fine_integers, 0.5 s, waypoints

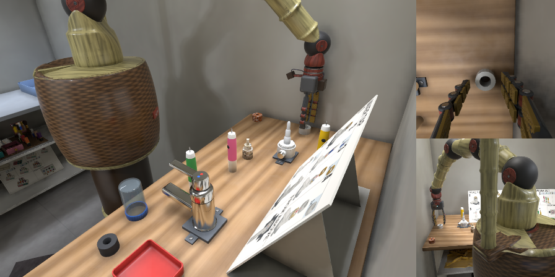R 767 70 54, -1 0 -100, 52 85 -1, 62. Base. Camera 515 -840 477, -13 87 -48, 99 11 -6
76731,6997,5356,-8494,-30170,107,6165,0,0,0

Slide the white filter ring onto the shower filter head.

76730,6965,2636,-8497,-30177,100,6163,3,7,1
